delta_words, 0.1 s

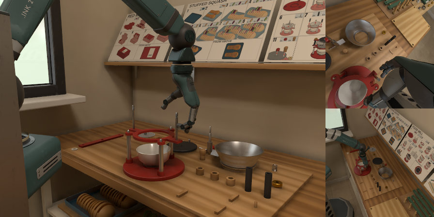R 36 178 818, -48 80 36, 64 60 -48, 77, tips 18 -2 124, 20 101 125, 5 77 123. Base. Camera 382, 0 18 98, 100 0 0

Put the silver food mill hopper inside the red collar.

R right 0 tipaway 0 open 19t498492499i504504500m501527502 B500500500
